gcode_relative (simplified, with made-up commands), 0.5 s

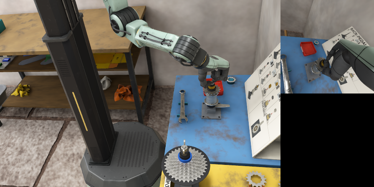R 548 -261 966, 4 3 -100, 77 64 5, 3, tips 23 39 129, 24 69 131, 8 54 76, -13 52 68. Base. Camera 490 -1179 1679, -20 76 -62, 98 14 -14

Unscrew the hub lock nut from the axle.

G91 G1 X-0.5 Y3.5 Z0.1 A-0.1 B0.3 C40.7 S0.0
